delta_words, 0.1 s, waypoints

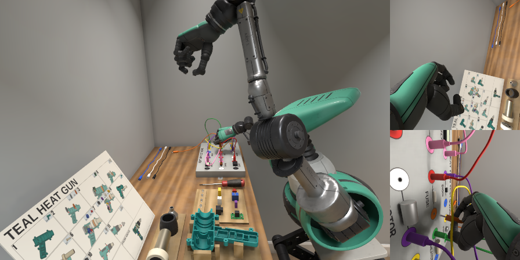R 119 454 1291, -32 67 67, -91 -4 -40, 1, tips 17 34 106, 19 57 108, 7 44 66, -10 42 58, -21 41 53. L -19 28 636, -35 92 -17, 66 12 -74, 13, tips 17 -27 107, 17 -66 107, 6 -44 75, -10 -40 66, -21 -39 59. Base. Camera 536, -1 27 96, 100 5 0

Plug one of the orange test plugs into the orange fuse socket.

R left 1 down 14 away 1 tipaway 1 tipleft 2 close 1t500504499i500497498m500500499r500500500l500500500 L left 1 open 1t500501500i500500500m499500500r500500500l500500500 B500500500
